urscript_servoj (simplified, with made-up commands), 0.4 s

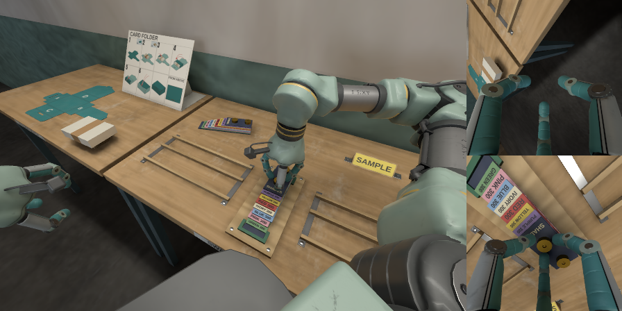R joints 106 74 -97 134 -119 114 -113, 335 -339 62, 0 0 -100, 70 -72 0, 31, tips 0 -24 146, 20 11 146, -20 12 146. L joints -47 141 54 130 -117 57 -91, 481 129 140, 50 -23 -84, -86 -23 -45, 50, tips 0 33 147, 29 -16 147, -28 -17 146. Torso joints 223. Base. Camera 95 -45 466, 63 -40 -67, -53 -85 0
right: servoj([1.8564, 1.3000, -1.7016, 2.3333, -2.0748, 1.9822, -1.9641])
right: rq_move(200)
right: set_thumb([0.000, -0.024, 0.146])
right: set_index([0.020, 0.011, 0.146])
right: set_middle([-0.020, 0.012, 0.146])
left: servoj([-0.8198, 2.4527, 0.9455, 2.2755, -2.0438, 1.0014, -1.5806])
left: rq_move(165)
left: set_thumb([0.000, 0.033, 0.147])
left: set_index([0.029, -0.016, 0.147])
left: set_middle([-0.028, -0.017, 0.146])
set_torso([0.223])
set_base([0.000, 0.000, 0.0000])

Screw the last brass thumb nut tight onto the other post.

right: servoj([1.9274, 1.2982, -1.7943, 2.3321, -2.0508, 1.9372, -2.5654])
right: rq_move(221)
right: set_thumb([0.000, -0.019, 0.146])
right: set_index([0.016, 0.009, 0.145])
right: set_middle([-0.015, 0.009, 0.146])
left: set_thumb([0.000, 0.034, 0.147])
left: set_index([0.028, -0.016, 0.147])
set_base([0.000, 0.000, -0.0001])
